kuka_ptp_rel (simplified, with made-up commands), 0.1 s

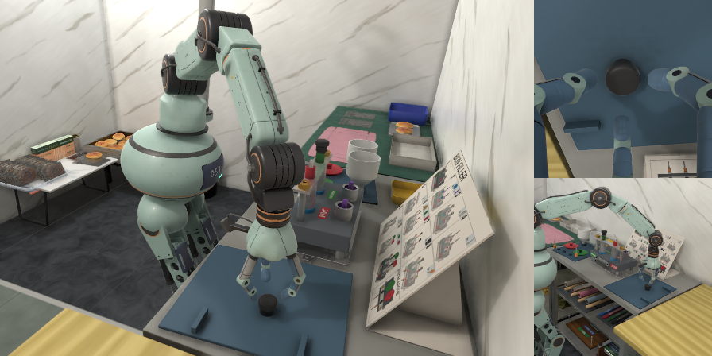R joints 46 60 63 5 53 -106, 445 -467 68, 0 0 -100, 54 84 0, 52, tips 0 -34 146, 29 17 147, -30 16 146. Torso joints 313. Base. Camera 604 -993 543, -29 87 -41, 94 34 5

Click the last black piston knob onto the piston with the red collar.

PTP_REL {A1 -0.04, A2 0.10, A3 -0.04, A4 0.00, A5 -0.07, A6 0.04}
GRIP(51.5)
